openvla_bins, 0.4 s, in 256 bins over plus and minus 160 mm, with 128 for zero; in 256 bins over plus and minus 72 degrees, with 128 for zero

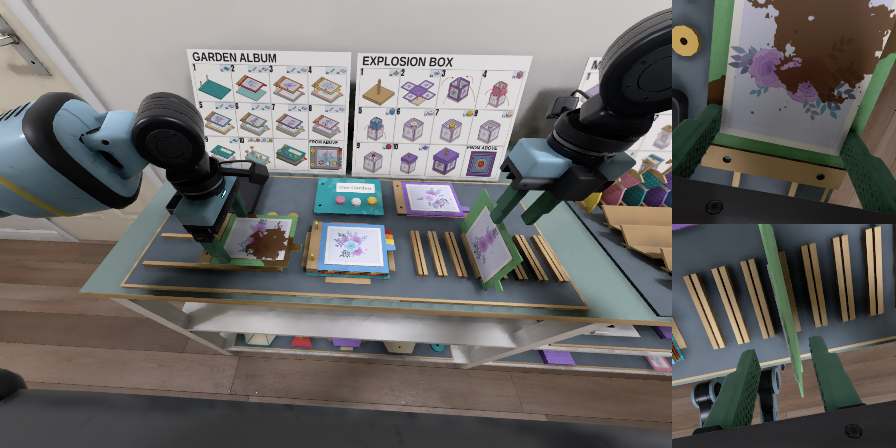R 286 -14 365, 0 62 78, 100 4 -3, 40. L -199 18 440, 0 63 78, -5 78 -62, 95. Base. Head 3 51. Camera 438, 0 -63 -78

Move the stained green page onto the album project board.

128 128 128 128 128 128 93 114 147 150 128 128 128 189 128 128 128 128 128
